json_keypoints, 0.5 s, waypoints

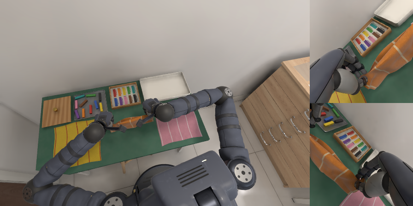R 441 17 168, 0 0 -100, 97 25 -1, 3, tips 15 38 124, 21 54 126, 4 57 125, -13 50 121, -28 52 109. L 446 215 138, 0 0 -100, -98 21 0, 1, tips 16 -42 122, 21 -58 124, 4 -58 124, -12 -55 122, -28 -56 109. Base. Camera 110 106 924, 45 -16 -88, -28 -96 3
{"right": {"points": [441.6, 18.1, 287.7, 430.1, 14.7, 167.8, 452.0, 20.3, 167.7], "thumb": [15.3, 38.1, 123.9], "index": [21.0, 54.5, 125.7], "middle": [3.9, 56.9, 125.2], "ring": [-12.7, 50.2, 121.4], "little": [-27.9, 51.9, 108.8]}, "left": {"points": [445.7, 214.9, 258.4, 435.3, 216.7, 138.4, 455.9, 212.4, 138.4], "thumb": [16.3, -42.0, 122.2], "index": [21.1, -58.2, 124.4], "middle": [3.9, -57.8, 124.4], "ring": [-12.5, -54.5, 121.5], "little": [-27.8, -56.4, 109.4]}, "base": [0.0, 0.0, 0.000]}

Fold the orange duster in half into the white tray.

{"right": {"points": [478.2, -52.4, 293.9, 472.4, -54.8, 173.6, 491.7, -49.4, 174.3], "thumb": [15.4, 38.9, 123.7], "index": [20.6, 52.6, 124.5], "ring": [-12.7, 51.9, 121.4], "little": [-27.8, 51.8, 108.8]}, "left": {"points": [488.1, 144.9, 264.8, 477.2, 146.6, 144.9, 496.9, 143.1, 144.7], "thumb": [16.2, -48.7, 119.8], "index": [20.7, -52.3, 122.5], "middle": [4.0, -55.8, 123.5], "ring": [-12.5, -55.4, 121.6], "little": [-27.7, -57.3, 109.4]}, "base": [0.6, 0.0, 0.000]}
